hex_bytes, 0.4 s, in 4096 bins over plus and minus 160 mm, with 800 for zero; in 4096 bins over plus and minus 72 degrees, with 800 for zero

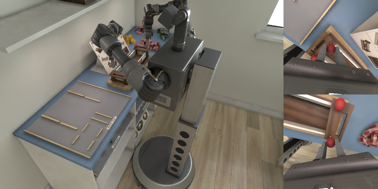R 69 775 1515, 0 100 0, -9 0 100, 27. L -188 771 1171, 0 100 0, -18 0 98, 27. Base. Camera 948, 2 67 74, 100 -3 0

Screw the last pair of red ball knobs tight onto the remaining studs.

8068038027FF7FC306FFF7FB7F77FA8017F52C9FFF800800800
